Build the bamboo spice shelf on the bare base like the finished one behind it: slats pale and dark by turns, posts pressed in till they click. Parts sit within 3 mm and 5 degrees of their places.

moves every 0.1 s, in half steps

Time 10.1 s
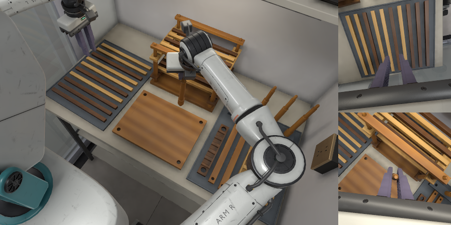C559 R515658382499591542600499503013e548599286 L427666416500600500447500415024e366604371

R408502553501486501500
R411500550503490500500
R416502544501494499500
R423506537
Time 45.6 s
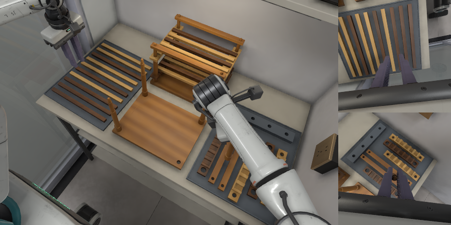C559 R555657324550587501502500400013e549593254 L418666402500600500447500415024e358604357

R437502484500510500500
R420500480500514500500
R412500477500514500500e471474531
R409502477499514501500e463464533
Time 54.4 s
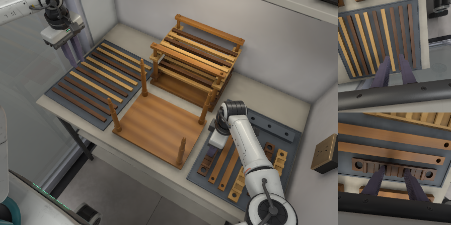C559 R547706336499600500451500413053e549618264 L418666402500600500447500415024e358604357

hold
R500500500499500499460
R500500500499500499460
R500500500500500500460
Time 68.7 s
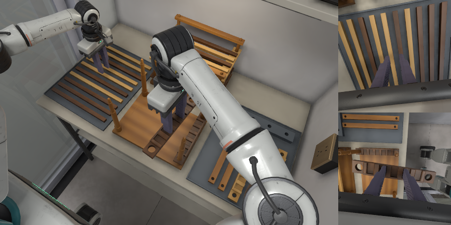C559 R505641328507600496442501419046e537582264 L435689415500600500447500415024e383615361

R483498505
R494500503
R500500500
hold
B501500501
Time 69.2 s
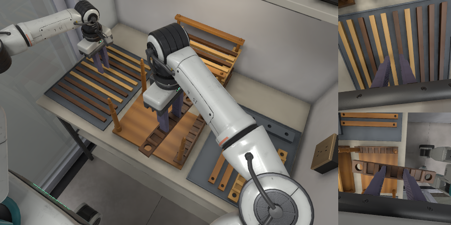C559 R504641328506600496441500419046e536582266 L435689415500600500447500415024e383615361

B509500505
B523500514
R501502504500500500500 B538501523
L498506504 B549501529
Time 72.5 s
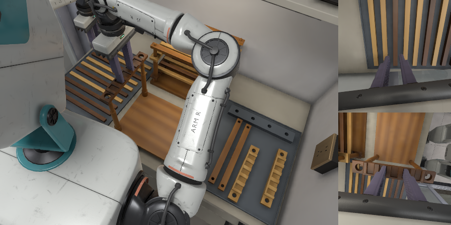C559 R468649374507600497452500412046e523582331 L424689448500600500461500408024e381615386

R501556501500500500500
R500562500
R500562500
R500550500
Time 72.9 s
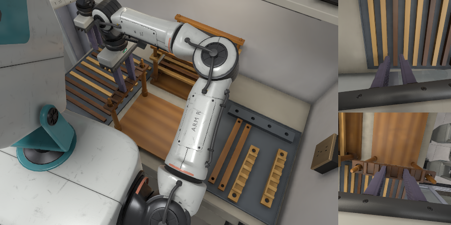C559 R468662374507600497452500412046e524587333 L424689448500600500461500408024e381615386

R500536500
R500520500
R501510501
R499504501
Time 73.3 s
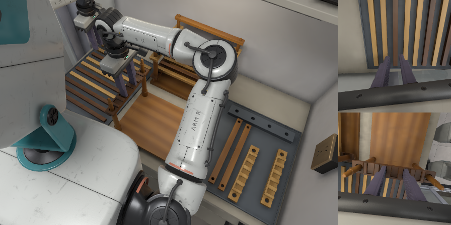C559 R468667374507600497452500412046e525590334 L424689448500600500461500408024e381615386

R497502500
R497502497
R499502496
R503500497
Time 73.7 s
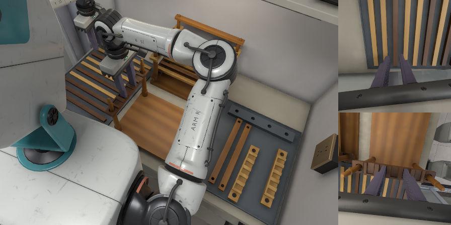C559 R467668374507600497452500412046e525590334 L424689448500600500461500408024e381615386

R504500499
R504500502
R501502504
R500504503
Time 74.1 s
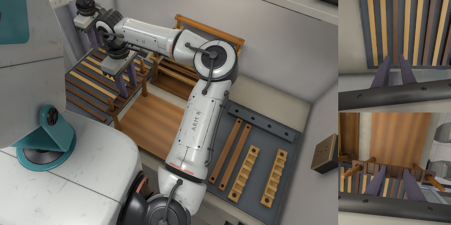C559 R468668374507600497452500412046e525590334 L424689448500600500461500408024e381615386

R499506499
hold
hold
hold
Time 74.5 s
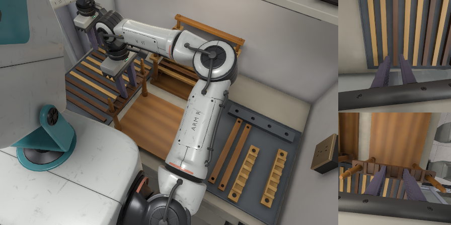C559 R468669374507600497452500412046e525590334 L424689448500600500461500408024e381615386

R500520500
R500542500
R500556500
R500562500
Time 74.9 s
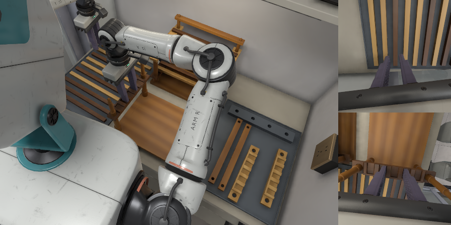C559 R468677374507600497452500412046e525594336 L424689448500600500461500408024e381615386

R500566500e495524510
R500564500
R500552500
R500540500
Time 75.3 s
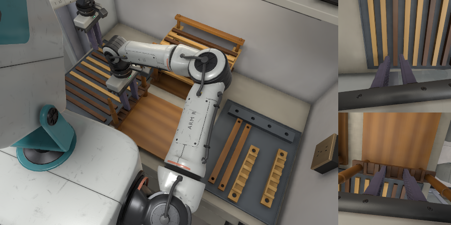C559 R468689374507600496452500412046e524600338 L424689448500600500461500408024e381615386

R500528500
R500518500
R500510500
hold
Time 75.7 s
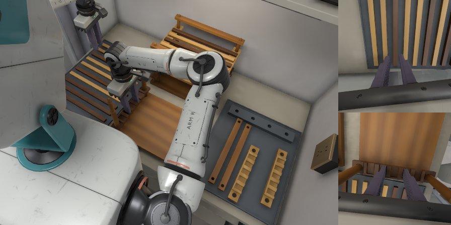C559 R468695374507600497452500412046e524602339 L424689448500600500461500408024e381615386

hold
R500500500
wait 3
R500500500500500500510
R500502500500500500507
hold
R499502499
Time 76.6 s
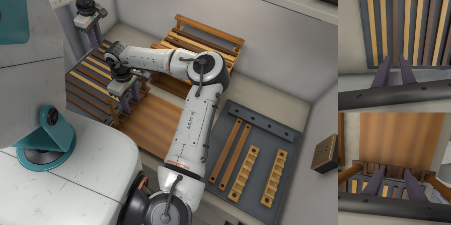C559 R468695374507600497452500412056e524602339 L424689448500600500461500408024e381615386

hold
hold
hold
hold
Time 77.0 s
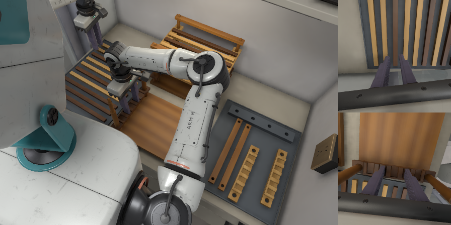C559 R468695374507600497452500412053e523602339 L424689448500600500461500408024e381615386

hold
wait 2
R500480500 L516508497499500496500
R500456500 L534516493496500490500
R500438500 L551524491494500487500
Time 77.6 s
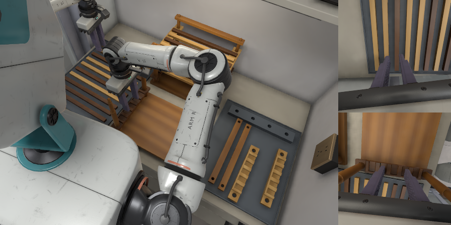C559 R468690374507600497452500412053e524600338 L427691447504600499461500408024e382617387

R506434497 L563530492492500483500
R531450483 L564530491492500483500
R559472464 L557524492494500484500
R578486452 L541518495496500487500
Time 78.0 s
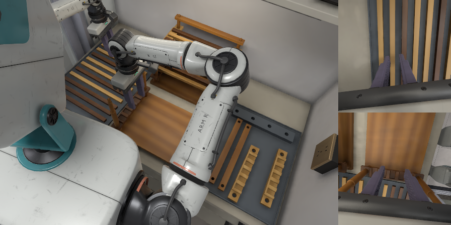C559 R474679370507600497452501412053e532594333 L441697446516598493461500408024e390622387

R585492448500498500500 L523516496
R586496447500496500500e583488439 L507510499500500497500
R589498447499496501500e579490432 L503504500499500499500
R591496448499498501500
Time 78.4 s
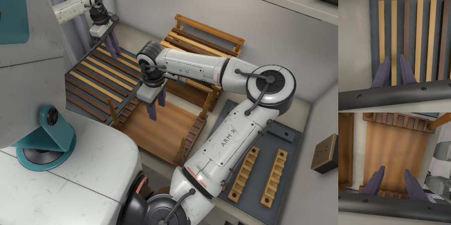C559 R496678357505600498455501411053e550591319 L444699445519598492461500408024e392624387

R592496453499498501500
R594498458500496500500
R595498463500496500500
R598500468
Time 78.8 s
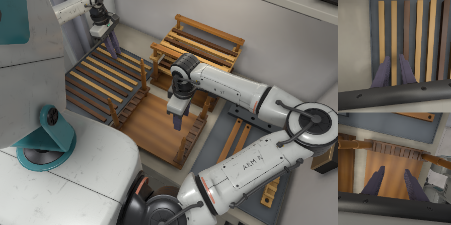C559 R517677348504600499457501410053e566594300 L444699445519598492461500408024e392624387

R600502477499498501500e543520416
R601504487499496501500
R602504497500496500500
R601508511
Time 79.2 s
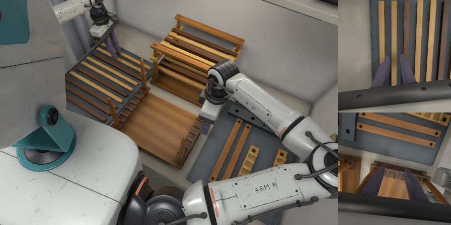C559 R539678346502600499459500409053e574600283 L444699445519598492461500408024e392624387

R599512524500498500500
R596514535500496500500
R594516542500496500500e500504508
R588518550
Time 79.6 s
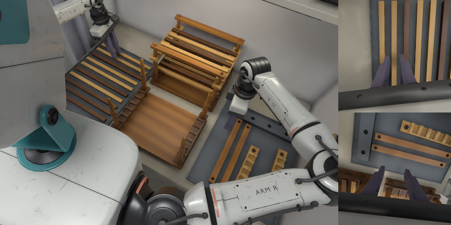C559 R561682353501600498461499408053e576603281 L444699445519598492461500408024e392624387

R585520556503498500500
R582522561503496500500 L500500500
R579520564503496500500
R570520563
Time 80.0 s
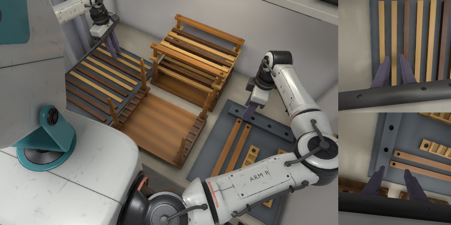C559 R577686365500600499463499407053e573606291 L444699445519598492461500408024e392624387

R562520560501498499500
R546514548
R528510531
R512504516
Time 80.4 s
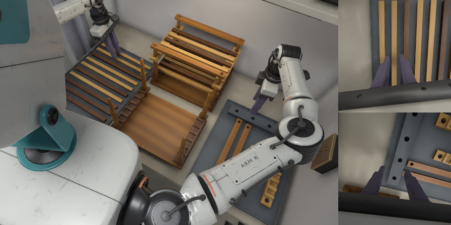C559 R587689374500600499464499407053e569610303 L444699445519598492461500408024e392624387

hold
hold
hold
R500500500 B500500499
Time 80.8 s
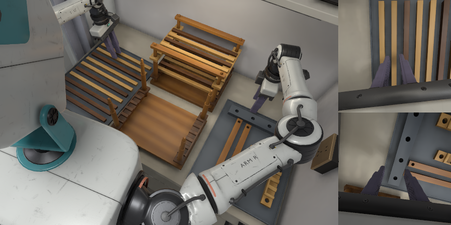C559 R588689375500600500464500407053e569610303 L444699445519598492461500408024e392624387

B500500489
B500500473
R503502497 L504500499 B500500459
B500500457
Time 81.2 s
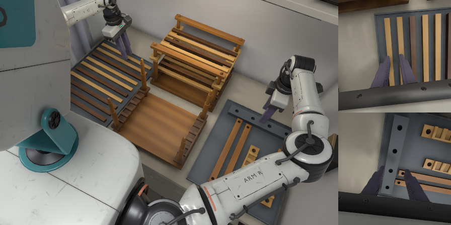C559 R596689361501600500455500411053e570610294 L460699444518598490453500412024e400624390

B500500467
B500500485
R496498504 L494500503
hold
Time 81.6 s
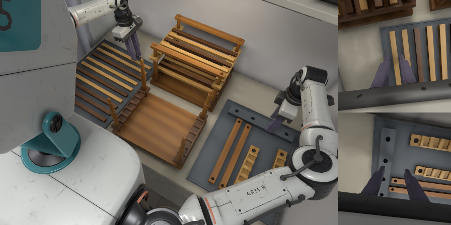C559 R599689354500600500452500412053e571610285 L466699443518598489449500414024e408624392

hold
hold
R500500500 L501514499
L503528497500502500500
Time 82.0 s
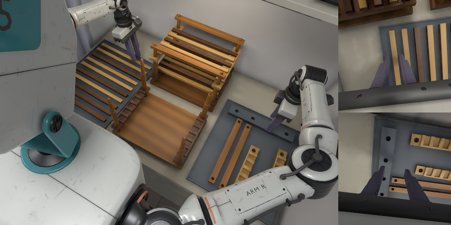C559 R599689355500600500452500412053e571610286 L466701443518598489449500414024e407625392

L503530497
L501526499
L499524499
L500520500
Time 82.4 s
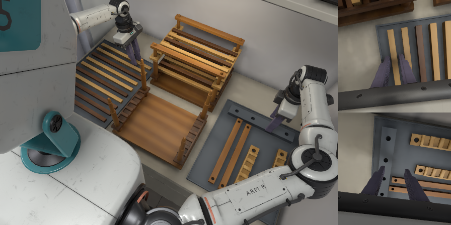C559 R599689355500600500452500412053e571610286 L466707442518598489448500414024e409628391

hold
hold
L500500500
L500500500500500500475
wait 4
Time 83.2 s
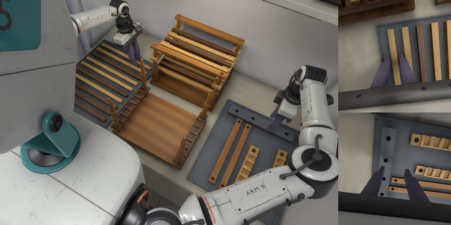C559 R599689355500600500452500412053e571610286 L466708443518598489449500414024e409629391

hold
hold
hold
hold
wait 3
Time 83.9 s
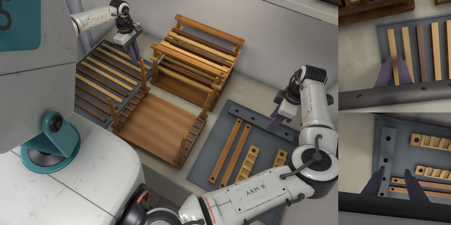C559 R599689355500600500452500412053e571610286 L466708443518598489448500414015e409629391

L500482500
L499460499
L495442491
L488432478
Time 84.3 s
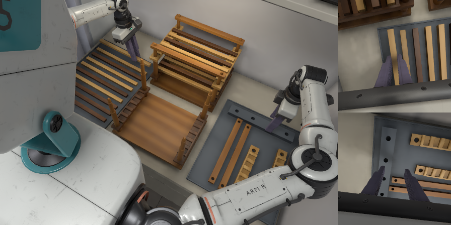C559 R599689355500600500452500412053e571610286 L466700442518598490449500414015e405625392

L478424461
L469420445500498500500
L463422431
L463428423
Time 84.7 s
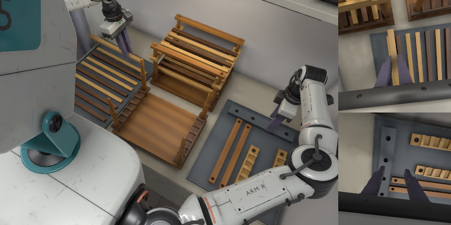C559 R599689355500600500452500412053e571610286 L459681428518598491450502414015e386615393

L468438416496498501500
L472446409
L481456401e448474484
L496464396497500500500
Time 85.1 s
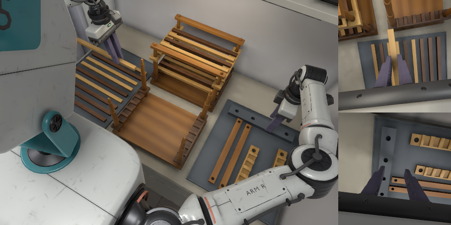C559 R599689355500600500452500412053e571610286 L454670408518598491450501413015e372609390

L517478396
L535490399
L556504407499498501500
L571512417
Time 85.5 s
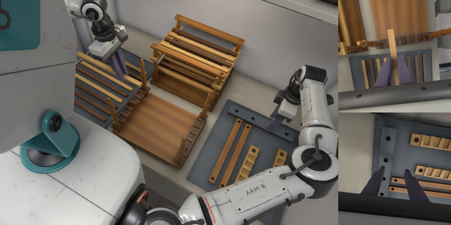C559 R599689355500600500452500412053e571610286 L463669387517598490452500413015e374606390

L582518429e579492513
L588522440499500499500e586492509
L592524447499498499500e595496504
L596526454
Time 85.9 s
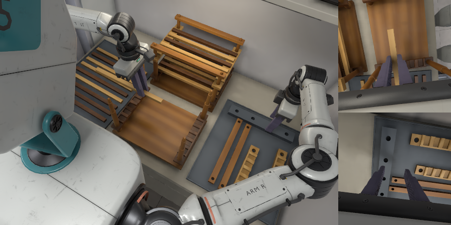C559 R599689355500600500452500412053e571610286 L480673375517598490452499412015e394605392

L598528460
L598528466
L601530471
L601532474
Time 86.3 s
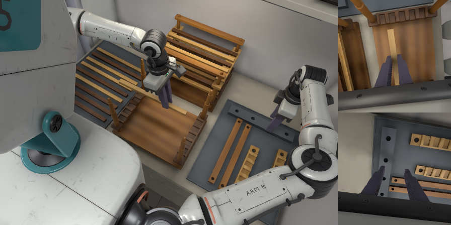C559 R599689355501600500452500412053e571610286 L505681366517598489452499412015e417608389

L596534478
L587534483
L561530491
L536524498
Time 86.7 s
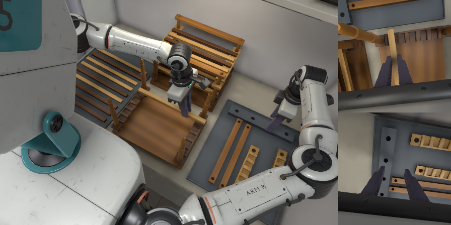C559 R599689355500600500452500412053e571610286 L521688362517598490452499412015e435613381

L515514502
hold
hold
hold
hold
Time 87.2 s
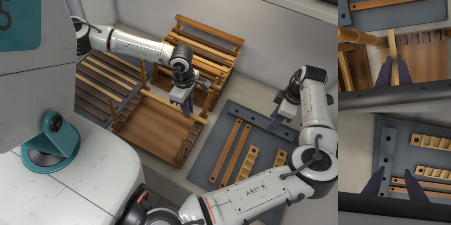C559 R599689355500600500452500412053e571610286 L522689363518598490452500412015e436615380

L485506508501500501500
L472512514503500503500
L478518512503500503500
L488520505501500504500
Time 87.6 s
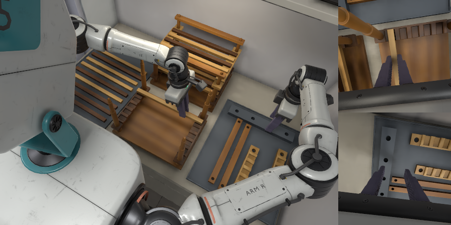C559 R599689355500600500452500412053e571610286 L518691365517598491452500412015e434615382

L499514499
L507506496
L506504497500500497500
L501506499497500494500
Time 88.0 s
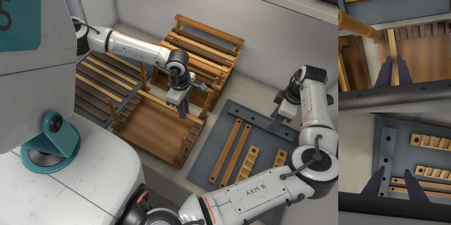C559 R599689355500600500452500412053e571610286 L519694364517598491452500412015e434616382

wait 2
L500502500
hold
L500502500500500500510
L500502500500500500509
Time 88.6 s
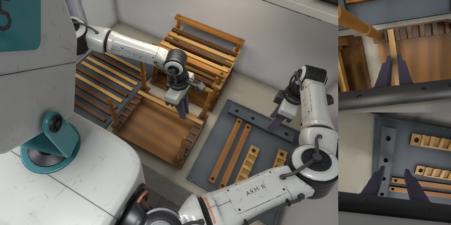C559 R599689355500600500452500412053e571610286 L519694364519598490452500412015e433617382

hold
hold
hold
L500500500
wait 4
L497476500
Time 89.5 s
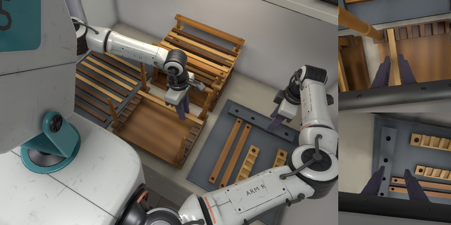C559 R599689355500600500452500412053e571610286 L519694364518598490452500412024e433617383

L489452502
L460444506
L431446510
L410454516e418462531
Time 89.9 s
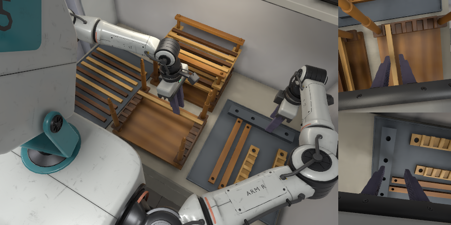C559 R599689355500600500452500412053e571610286 L511683365519598490452501412024e424611386

L400464517499502501500
L397474520
L397480526500502503500
L399488534
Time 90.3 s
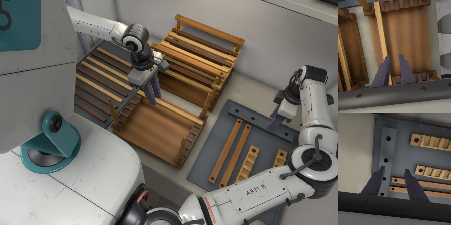C559 R599689355500600500452500412053e571610286 L491677369519598490452500412024e402606392

L403498544499502501500
L415510561499502501500
L427520574
L440528583500502503500e444514494
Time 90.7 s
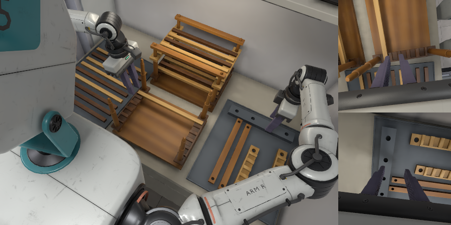C559 R599689355500600500452500412053e571610286 L469678383519598490451500413024e382609392

L454534590
L465536593501502501500
L469540595
L476542596500502500500
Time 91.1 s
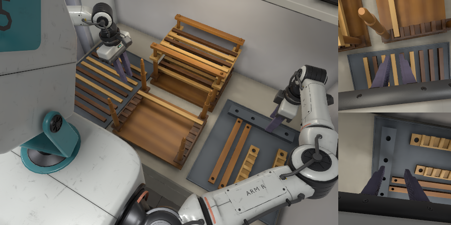C559 R599689355500600500452500412053e571610286 L461686403518598489449500414024e376614391

L481544595
L487544590
L490544579503502500500
L494536556
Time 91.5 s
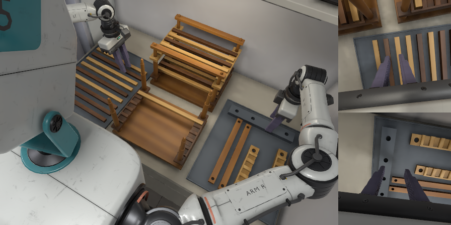C559 R599689355500600500452500412053e571610286 L457696423518598488448499415024e381619393

L498526534
L501514516
L501504504
hold
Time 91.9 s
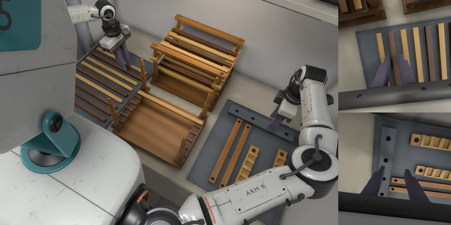C559 R599689355500600500452500412053e571610286 L457699427518598489448500415024e383621393

hold
L501514499500498500500
L503528500
L503530500
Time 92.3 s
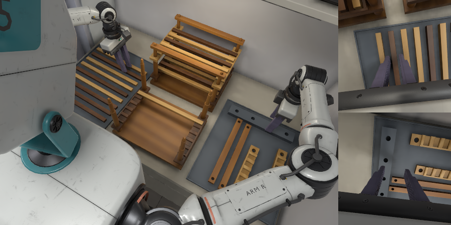C559 R599689355500600500452500412053e571610286 L457701427518598489448500414024e384623393

L501526501
L500522500
L500520500
hold
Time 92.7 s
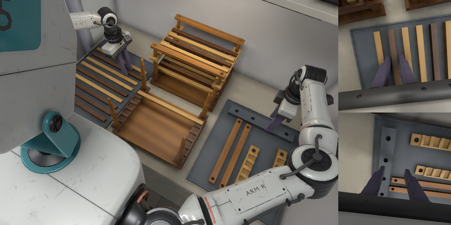C559 R599689355500600500452500412053e571610286 L457707427518598489449500414024e385625393

hold
L500500500500500500476
hold
hold
hold
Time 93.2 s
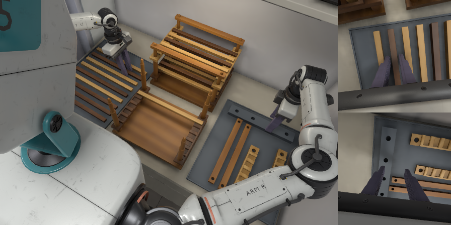C559 R599689355500600500452500412053e571610286 L457708427518598489449500414016e385625393

hold
hold
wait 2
L500482500
L497464497
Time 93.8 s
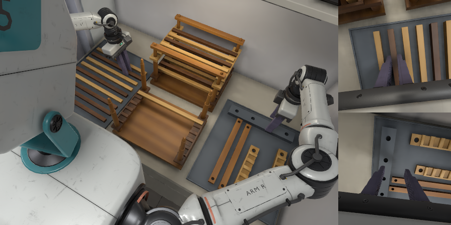C559 R599689355500600500452500412053e571610286 L457707427518598489449500414015e385625393

L494452484
L486452467500498500500e461466495
L482448444
L480446424
